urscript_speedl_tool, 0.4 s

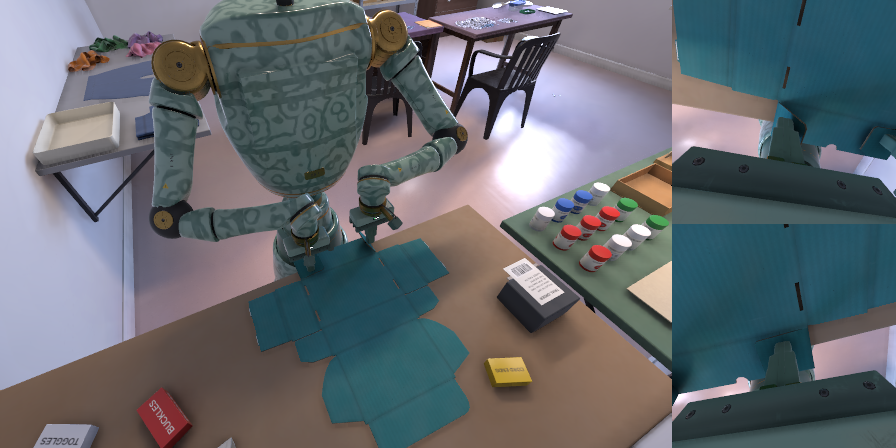R -88 703 507, 1 100 0, -92 0 -39, 0. L 83 669 577, 2 100 1, -92 2 -40, 0. Base. Camera 723, -2 72 69, 100 2 0

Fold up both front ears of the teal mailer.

speedl(in_tool([0.000, 0.000, 0.000, 0.00, 0.00, 0.00]), a=5) # right
rq_move(255) # right
speedl(in_tool([-0.002, 0.057, 0.090, 0.00, 0.00, 0.00]), a=5) # left
rq_move(255) # left
set_base([0.000, 0.001, 0.003])
